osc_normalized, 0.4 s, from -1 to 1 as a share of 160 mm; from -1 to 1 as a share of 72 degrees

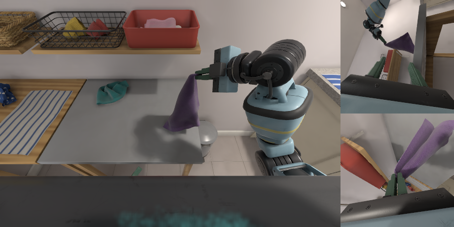R 495 -96 317, 62 55 -57, -68 0 -73, 4. L 264 134 24, 65 -61 45, 56 -1 -83, 62. Base. Head 0 52. Camera 131 0 580, 62 0 -79, 0 -100 0

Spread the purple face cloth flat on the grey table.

[0.088, 0.033, 0.358, -0.006, 0.006, -0.002, 1.00, -0.016, 0.022, 0.004, 0.000, 0.018, 0.000, -0.13, 0.000, 0.000, 0.000, 0.000, 0.000]
